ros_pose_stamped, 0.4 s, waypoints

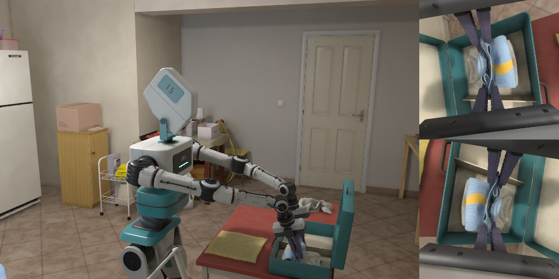R 709 -35 78, 31 18 -93, 95 2 32, 9. L 707 73 78, 33 -16 -93, -94 -2 -33, 8. Base. Camera 880 -1538 895, -36 91 -21, 93 36 0
right_pose: {position: {x: 0.7091, y: -0.0351, z: 0.0781}, orientation: {x: 0.677, y: 0.713, z: 0.176, w: 0.053}}
right_gripper: {position: 0.0085}
left_pose: {position: {x: 0.7072, y: 0.0734, z: 0.0777}, orientation: {x: -0.691, y: 0.698, z: -0.176, w: 0.059}}
left_gripper: {position: 0.0078}
base: {forward: 0.0000, left: 0.0000, turn_left: 0.000}

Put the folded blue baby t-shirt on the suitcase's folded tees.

right_pose: {position: {x: 0.7125, y: -0.0356, z: 0.0840}, orientation: {x: 0.676, y: 0.708, z: 0.194, w: 0.068}}
right_gripper: {position: 0.0355}
left_pose: {position: {x: 0.7107, y: 0.0733, z: 0.0837}, orientation: {x: -0.688, y: 0.696, z: -0.192, w: 0.071}}
left_gripper: {position: 0.0459}
base: {forward: -0.0001, left: 0.0000, turn_left: 0.000}
